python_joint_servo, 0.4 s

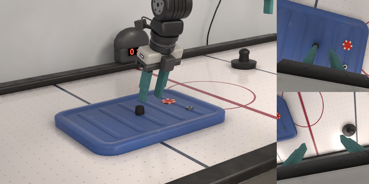R joints -5 34 -5 87 -8 60 5, 653 -164 279, 0 0 -100, 0 -100 0, 110. L joints 4 55 -3 85 -13 19 5, 766 205 73, 34 0 -94, 0 -100 0, 40. Camera -171 882 454, 79 -54 -31, -57 -82 -2
right.servo_j([-0.085, 0.588, -0.083, 1.514, -0.133, 1.045, 0.083])
right.gripper.move(0.110)
left.servo_j([0.065, 0.964, -0.053, 1.484, -0.229, 0.337, 0.091])
left.gripper.move(0.040)

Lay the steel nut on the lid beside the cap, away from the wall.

left.servo_j([-0.127, 0.922, -0.149, 1.638, -0.210, 0.250, 0.228])
left.gripper.move(0.037)
